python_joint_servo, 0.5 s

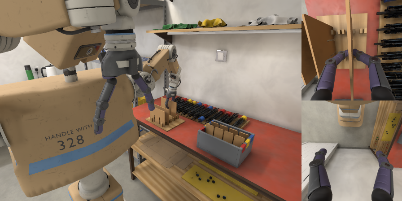R joints 154 -18 -139 56 70 96 -156, 282 33 1269, 0 0 -100, 0 100 0, 126, tips 0 -74 146, 0 74 147. L joints 36 121 -130 77 -13 35 -29, -198 709 907, -21 -2 -98, 2 100 -3, 0, tips 0 8 145, 0 -6 146. Torso joints 519. Base. Camera 577 -154 1447, -69 61 -39, 67 74 -4
right.servo_j([2.682, -0.321, -2.420, 0.977, 1.213, 1.667, -2.727])
right.gripper.move(0.126)
right.move_thumb(0.000, -0.074, 0.146)
right.move_index(0.000, 0.074, 0.147)
left.servo_j([0.622, 2.118, -2.277, 1.342, -0.220, 0.605, -0.503])
left.gripper.move(0.000)
left.move_thumb(0.000, 0.008, 0.145)
left.move_index(0.000, -0.006, 0.146)
torso.move(0.519)
base.move(0.000, 0.000, 0.000)

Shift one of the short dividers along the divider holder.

left.servo_j([0.654, 2.097, -2.306, 1.326, -0.215, 0.595, -0.496])
left.move_thumb(0.000, -0.009, 0.137)
left.move_index(0.000, 0.020, 0.130)
